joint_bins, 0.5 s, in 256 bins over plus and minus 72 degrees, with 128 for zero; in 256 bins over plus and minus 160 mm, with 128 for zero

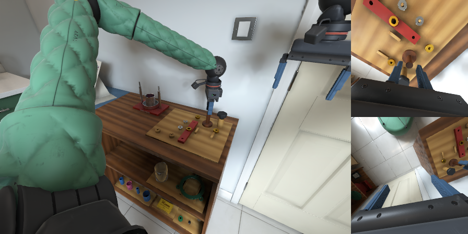R joints 114 24 -86 104 -65 98 -97, 639 62 1110, 0 0 -100, 0 100 0, 110. L joints -36 133 28 113 117 -64 -12, 701 362 901, 0 0 -100, 79 62 0, 36. Torso joints 480. Camera 127 64 1260, 62 57 -54, 68 -74 0

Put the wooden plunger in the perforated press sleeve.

128 128 128 128 128 128 128 255 127 129 127 128 128 130 128 84 128
